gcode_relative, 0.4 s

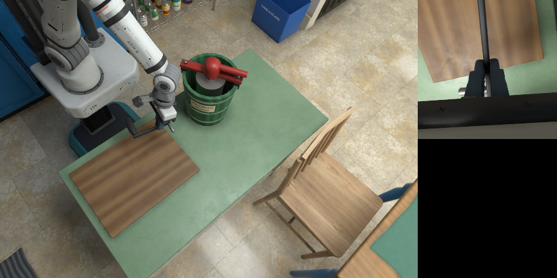R 457 73 163, 2 -26 -97, -97 24 -9, 7. Base. Camera 863 -170 1054, -25 34 -91, 70 71 7

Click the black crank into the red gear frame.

G91 G1 X10.5 Y15.6 Z87.7 A-4.6 B-14.6 C-19.4 S0.0
